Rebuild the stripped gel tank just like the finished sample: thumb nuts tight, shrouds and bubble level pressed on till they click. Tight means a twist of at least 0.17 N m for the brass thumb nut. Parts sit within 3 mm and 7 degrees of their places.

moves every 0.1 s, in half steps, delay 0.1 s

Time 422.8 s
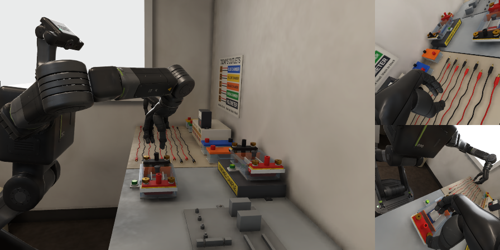C512 R478563462501600502443499582060t515509624i524584625m506584625r490540566l478539559e440517390 L455569617500600500408500539016t515469625i524438626m506438625r490459566l479461559e361546637

R499500498
hold
hold
R499500498
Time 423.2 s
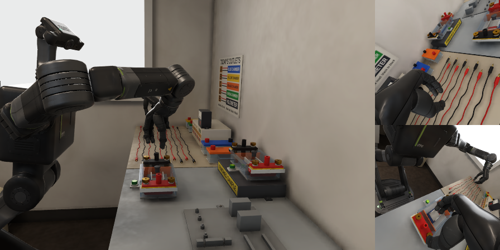C512 R478563462501600501443500582060t515509624i524584625m506584625r490540566l478539559e440517390 L455569617500600500408500539016t515469625i524438626m506438625r490459566l479461559e361546637

hold
R499500498
hold
hold
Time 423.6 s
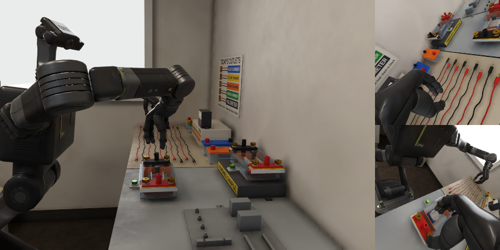C512 R478563462501600501443500582060t515509624i524584625m506584625r490540566l478539559e440517390 L455569617500600500408500539016t515469625i524438626m506438625r490459566l479461559e361546637

done
